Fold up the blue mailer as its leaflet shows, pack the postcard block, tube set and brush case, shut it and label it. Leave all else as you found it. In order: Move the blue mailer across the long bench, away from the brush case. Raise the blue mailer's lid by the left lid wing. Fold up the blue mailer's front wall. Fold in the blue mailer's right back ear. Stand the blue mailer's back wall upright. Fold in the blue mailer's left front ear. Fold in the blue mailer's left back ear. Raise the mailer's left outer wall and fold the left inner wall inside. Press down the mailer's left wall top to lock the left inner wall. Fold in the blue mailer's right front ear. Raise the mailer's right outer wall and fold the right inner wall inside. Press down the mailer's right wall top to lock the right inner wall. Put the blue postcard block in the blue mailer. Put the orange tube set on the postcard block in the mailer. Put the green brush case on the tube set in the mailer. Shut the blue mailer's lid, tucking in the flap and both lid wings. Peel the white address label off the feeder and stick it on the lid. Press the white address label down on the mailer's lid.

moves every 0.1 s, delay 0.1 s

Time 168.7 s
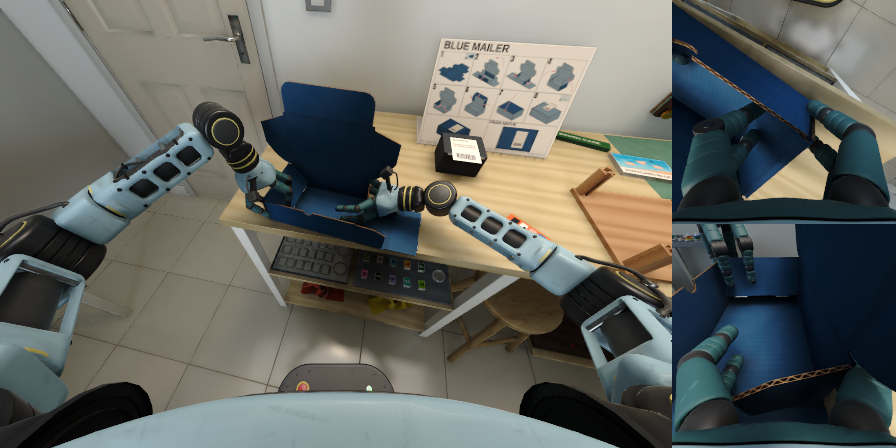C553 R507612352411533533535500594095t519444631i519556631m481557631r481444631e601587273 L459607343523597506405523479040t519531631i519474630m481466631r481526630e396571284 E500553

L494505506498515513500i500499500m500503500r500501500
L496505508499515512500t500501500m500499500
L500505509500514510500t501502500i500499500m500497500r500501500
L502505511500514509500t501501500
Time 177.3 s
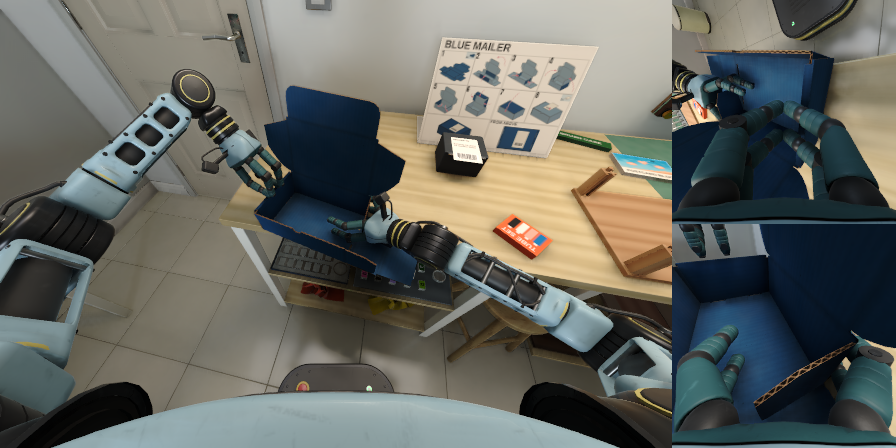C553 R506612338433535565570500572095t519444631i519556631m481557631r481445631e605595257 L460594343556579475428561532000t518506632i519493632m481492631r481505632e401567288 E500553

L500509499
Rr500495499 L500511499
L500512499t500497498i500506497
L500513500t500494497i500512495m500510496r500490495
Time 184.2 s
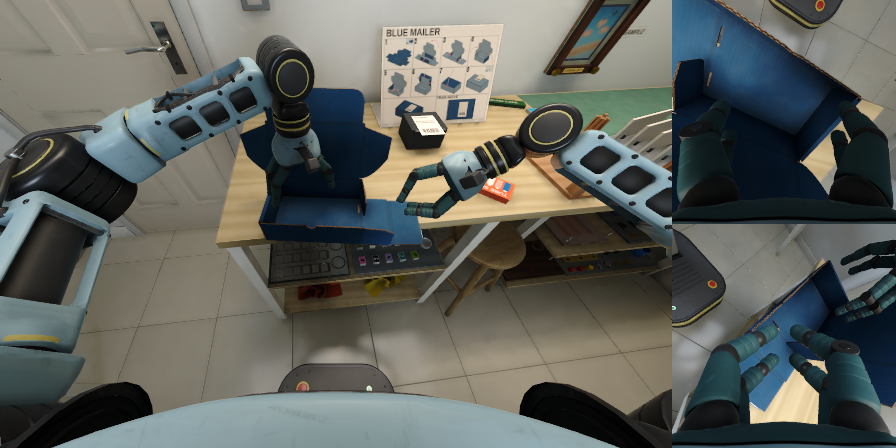C553 R534585324426567500447441561011t519486631i519514631m481513631r481486631e620561265 L479587336498600500411498455111t518564631i519436631m481436631r481564631e418550296 E500553

B499515483
hold
hold
hold
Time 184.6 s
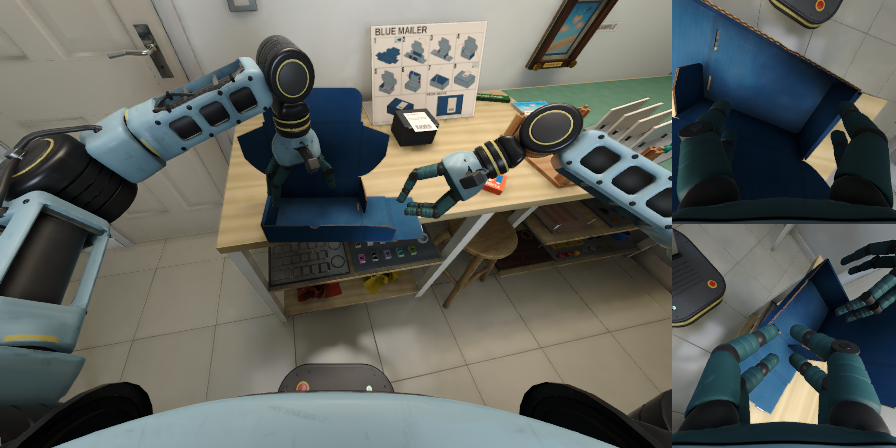C553 R534585324426567500447441561011t519486631i519514631m481513631r481486631e618561262 L479587336498600500411498455111t518564631i519436631m481436631r481564631e417550297 E500553

hold
hold
hold
hold
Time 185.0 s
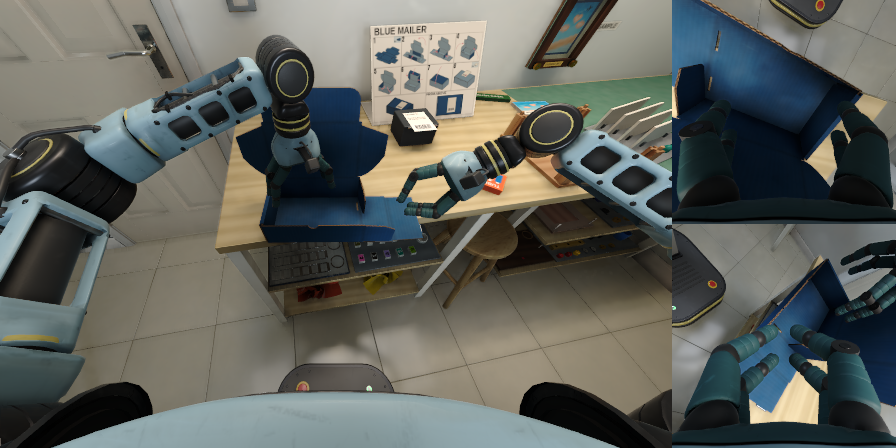C553 R534585324425567500447441561011t519486631i519514631m481513631r481486631e618561262 L479587336498600500411498455111t518564631i519436631m481436631r481564631e416550297 E500553

hold
R496500495505494498500 L499515504
R493501490510489495500 L498531509
R490502487514484493500 L497544511
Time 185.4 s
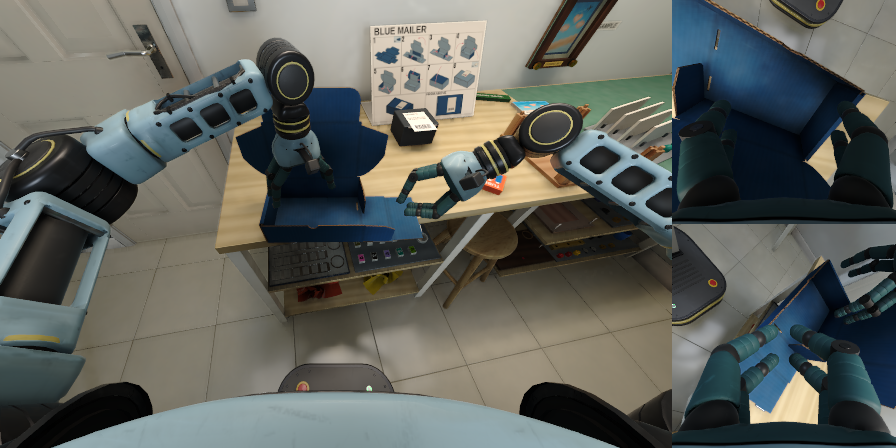C553 R533585324426567499445440558011t519486631i519514631m481513631r481486631e618561263 L478589337498600500411498455111t518564631i519436631m481436631r481564631e416550297 E500553

R490502487515483492500 L497549510
R489502486515482492500 L498550507500500500500
R490502486515482492500 L499548504
R490502486515482492500 L499538501
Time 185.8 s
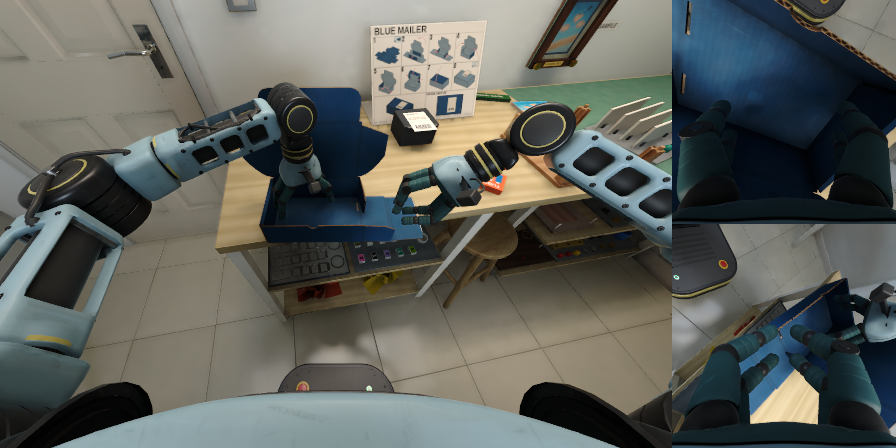C553 R531587319433574498430438535011t519486631i519514631m481513631r481486631e617561264 L478605340498600499411498455111t518564631i519436631m481436631r481564631e417557297 E500553

R490503486515483493500 L499527500
R491506485515483493500 L499518499
R493511483513485495500 L499513499
R496523482510489498500
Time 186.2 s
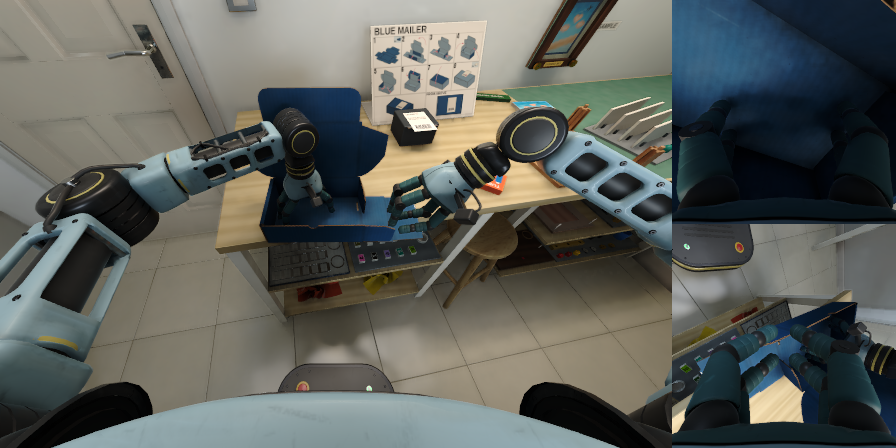C553 R528588315439580498421440510011t519486631i519514631m481513631r481486631e616561266 L478614341499600500411499455112t518564631i519436631m481436631r481564631e417562297 E500553

R499537482506493501500
R499551487503496504500
R498557493501498506500
R496546503
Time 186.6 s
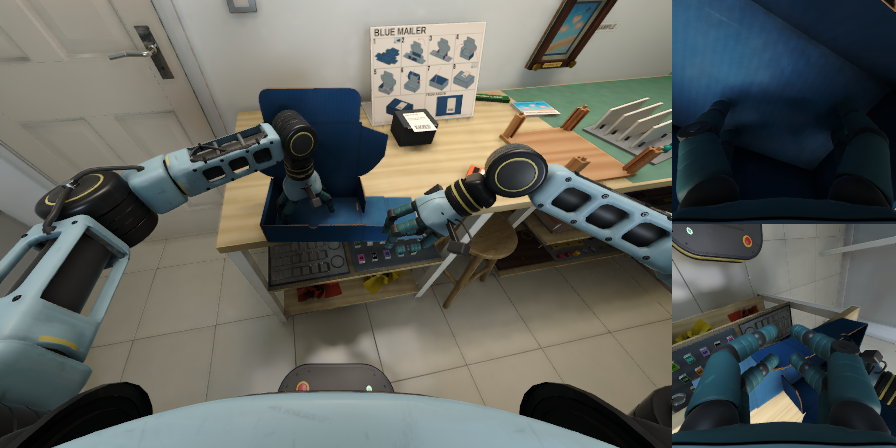C553 R527601310438579499421438499011t519486631i519514631m481513631r481486631e618563262 L478615342500600500411500455112t518564631i519435631m481435631r481564631e416563297 E500553

R497530513
R501513524500500501500e493505513
R505504533 Lt500500501r500499501
R503499540
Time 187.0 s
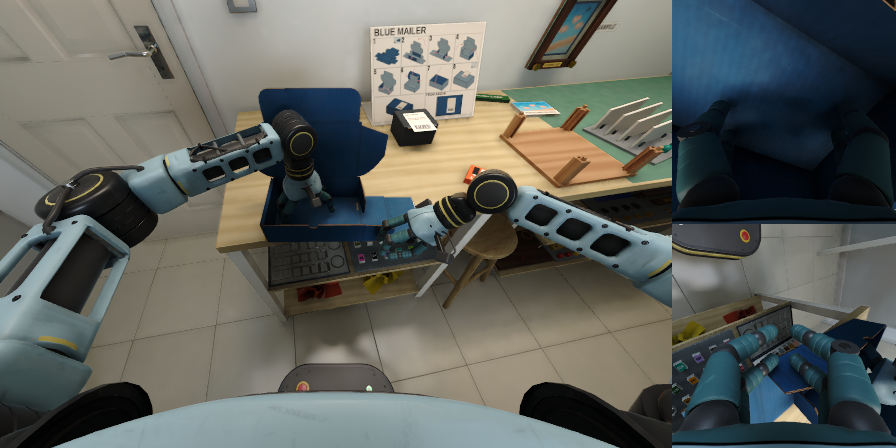C553 R527611315436577499423436499011t519486631i519514631m481514631r481486631e617568262 L478615342500600500411500455112t518564631i519435631m481435631r481565631e416563297 E500553

R496497542 Li500501501m500502501
R488497536
R482498527m500501500 L499508499i500501501m500502500
R479499520
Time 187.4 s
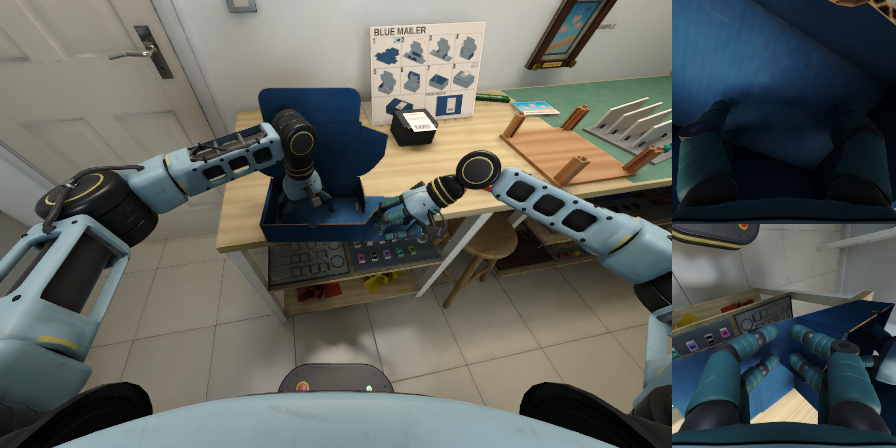C553 R525610327435576498424435499011t519486631i519514631m481513631r481486631e612570270 L478614342499600500411500455112t518565631i519436631m481436631r481565631e416563297 E500553

R478499517
R476499515m500502500
R474499513 Lt500499500r500498500
R471499508 Lm500501501
